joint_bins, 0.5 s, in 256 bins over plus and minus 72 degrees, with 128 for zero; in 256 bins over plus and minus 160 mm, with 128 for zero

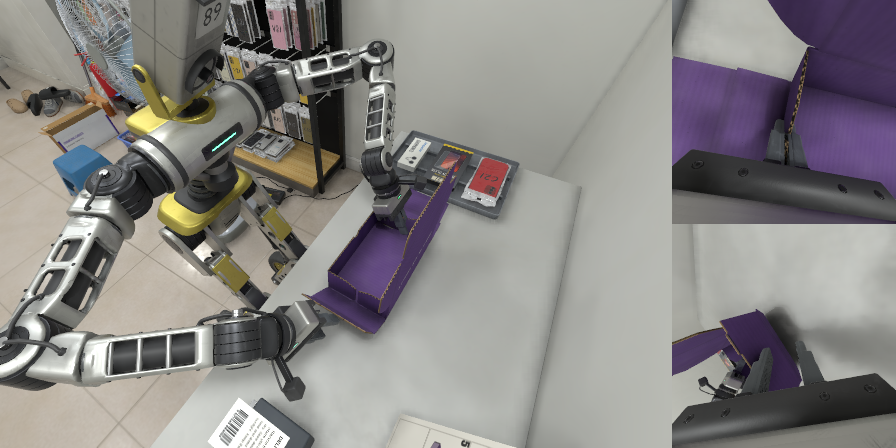R joints 85 62 -86 101 -70 56 -123, 494 -186 99, 24 60 -76, -34 -68 -64, 33. L joints 102 43 -119 111 -118 57 -100, 505 169 19, 48 -4 -88, -1 -100 4, 2. Torso joints 316. Base. Camera 655 -351 702, -36 51 -78, 84 54 -4

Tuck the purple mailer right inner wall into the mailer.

145 105 120 133 106 139 147 133 128 126 128 128 128 131 129 0 127 128 128 128
